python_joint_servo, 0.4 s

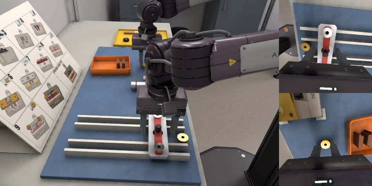R joints 13 0 -12 65 -13 -77 -65, 497 -137 28, 0 0 -100, 100 0 0, 27. L joints 8 13 -2 74 -57 -75 -34, 456 246 47, 0 0 -100, 100 1 0, 62. Torso joints 943. Base. Camera 490 641 450, 3 -81 -59, -100 -5 2
right.servo_j([0.232, 0.002, -0.218, 1.126, -0.223, -1.348, -1.137])
right.gripper.move(0.027)
left.servo_j([0.144, 0.225, -0.036, 1.287, -0.986, -1.302, -0.586])
left.gripper.move(0.062)
torso.move(0.943)
base.move(0.000, 0.000, 0.000)

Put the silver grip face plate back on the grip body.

right.gripper.move(0.000)
left.servo_j([0.147, 0.228, -0.043, 1.280, -0.979, -1.293, -0.589])
left.gripper.move(0.022)
